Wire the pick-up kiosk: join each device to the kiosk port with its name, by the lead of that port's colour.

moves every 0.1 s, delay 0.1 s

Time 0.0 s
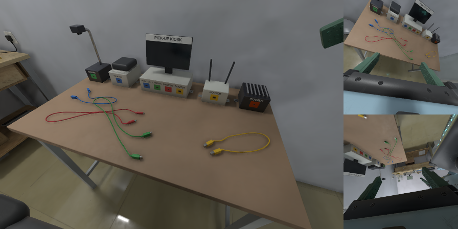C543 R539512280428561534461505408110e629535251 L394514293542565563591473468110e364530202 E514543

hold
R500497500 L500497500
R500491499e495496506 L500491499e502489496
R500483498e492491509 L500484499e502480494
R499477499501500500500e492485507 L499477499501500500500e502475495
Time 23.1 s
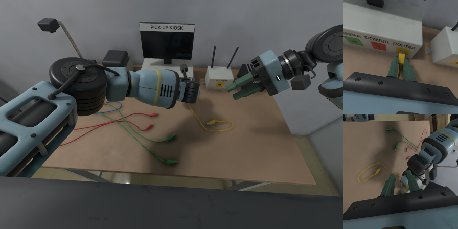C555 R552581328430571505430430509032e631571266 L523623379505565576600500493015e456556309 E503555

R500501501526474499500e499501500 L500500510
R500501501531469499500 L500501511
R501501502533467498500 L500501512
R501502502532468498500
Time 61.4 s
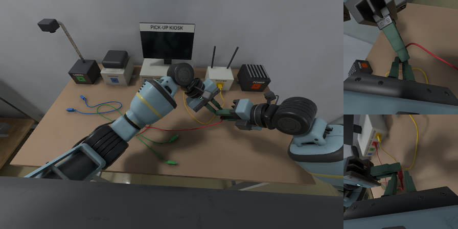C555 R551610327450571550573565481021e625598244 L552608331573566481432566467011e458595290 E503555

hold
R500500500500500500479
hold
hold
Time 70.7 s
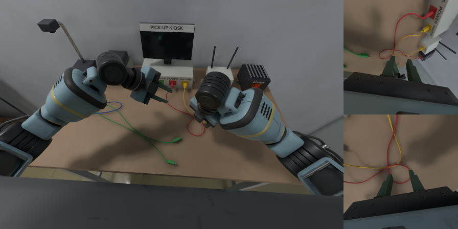C555 R535619324509598516562507422044e594594280 L502598341568571519542441569032e406587289 E503555

R458501474491511507500e477496511
R464501478492510506500e481495509
R473500484494508504500e488492508
R482500489496505503500e494491507
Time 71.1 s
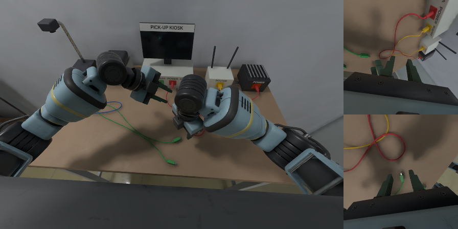C555 R517619314502600503549502413044e584591285 L502598341568571519542441569032e406587289 E503555

R491501494e500493505
R497501498499501501500e502494504
Re504493504
hold
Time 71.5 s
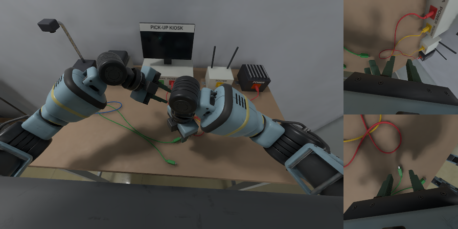C555 R514620311500600500545500411044e583588288 L502598341568571519542441569032e406587289 E503555

hold
hold
R501504501500500500479e503496502
R501509502e505494502
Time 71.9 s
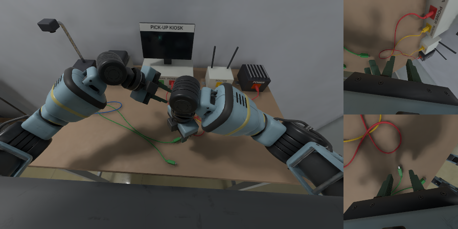C555 R514620311500600500545500411044e584587289 L502598341568571519542441569032e406587289 E503555

R501515503e506494502
R501519502499500500500e506493502
R501519502e506493502
R501516502e504498500
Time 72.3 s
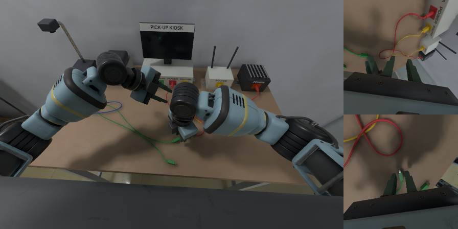C555 R514626312500600500545500411023e586584289 L502598341568571519542441569032e406587289 E503555

R500513500e502503498
R500509500
R500505500
hold
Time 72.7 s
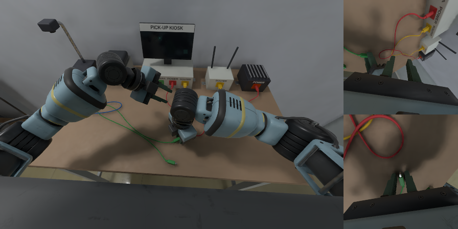C555 R515632313500600500545500411023e587584289 L502598341568571519542441569032e406587289 E503555

hold
R500500500500500500477
hold
hold
hold
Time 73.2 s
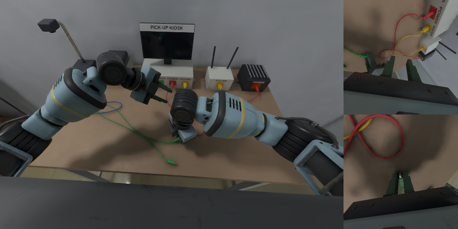C555 R515632313500600500545500411011e587584289 L502598341568571519542441569032e406587289 E503555

hold
hold
R500495500
R500489500
R501484502501500502500
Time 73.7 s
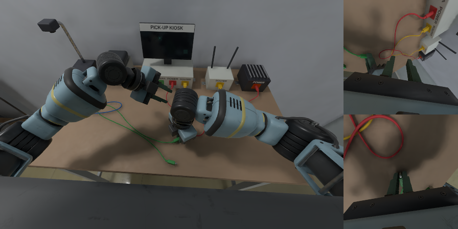C555 R515631313500600500545500411011e587584289 L502598341568571519542441569032e406587289 E503555

R502481504502498505500 L501500499501501500500
R504481507503497508500 L503500497504504501500
R505483510505496511500 L505500495506507502500
R506487513506494514500 L507499493509509503500
